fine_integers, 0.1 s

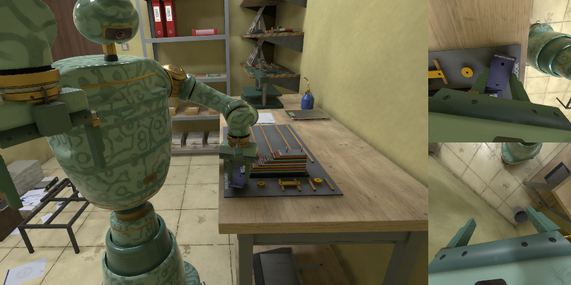R 386 -334 283, 0 0 -100, 0 100 0, 110. L 416 137 41, -1 1 -100, -97 -26 0, 44. Base. Camera 753 -461 463, -53 75 -40, 82 56 -5
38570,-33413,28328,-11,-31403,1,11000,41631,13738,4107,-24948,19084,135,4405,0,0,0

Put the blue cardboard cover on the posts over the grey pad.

38588,-33405,28314,-9,-31406,3,11000,41870,14090,6535,-28118,14036,130,3473,2,3,2
